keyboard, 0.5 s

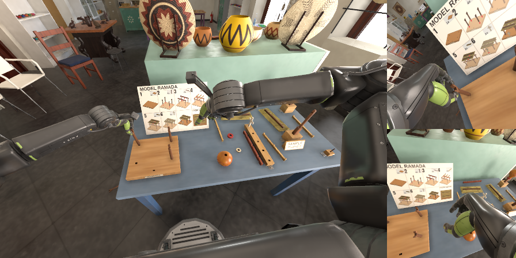R 25 348 369, -44 89 10, 41 10 91, 18, tips 15 23 124, 15 71 126, 6 43 74, -10 40 66, -21 40 59. L -323 504 446, 0 100 1, 15 1 -99, 9, tips 15 -30 124, 16 -64 125, 6 -45 63, -10 -43 56, -21 -40 53. Base. Head -8 48. Camera 1419, 0 74 67, 100 0 0

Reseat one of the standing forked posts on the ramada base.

R> x1 L> f4 w1 x9
